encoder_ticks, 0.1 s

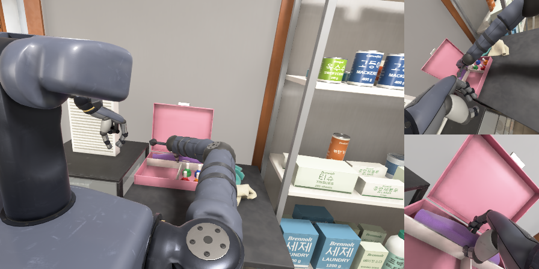R joints 96 7 -117 49 49 -39 80, 824 -70 66, 41 -2 -91, 91 -5 41, 30, tips 14 21 124, 25 65 126, 7 67 125, -10 43 56, -22 41 51. L joints 119 46 -91 111 98 -69 31, 489 101 243, 0 0 -100, -78 62 0, 16, tips 15 -31 124, 24 -62 125, 7 -62 125, -10 -40 66, -21 -39 60. Torso joints 551. Base. Camera -184 -211 545, 94 3 -33, 7 -99 9
3139,2122,712,2602,2608,1599,2955,30,14,21,124,25,65,126,7,67,125,-10,43,56,-22,41,51,3401,2572,1014,3309,3163,1264,2395,16,15,-31,124,24,-62,125,7,-62,125,-10,-40,66,-21,-39,60,551,0,0,2048

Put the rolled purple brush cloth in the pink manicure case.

3137,2121,713,2598,2614,1599,2947,15,17,41,119,22,50,121,6,56,121,-10,43,56,-21,41,52,3401,2572,1014,3308,3163,1264,2395,16,15,-31,124,24,-62,125,6,-63,125,-10,-40,66,-21,-39,60,551,0,0,2048
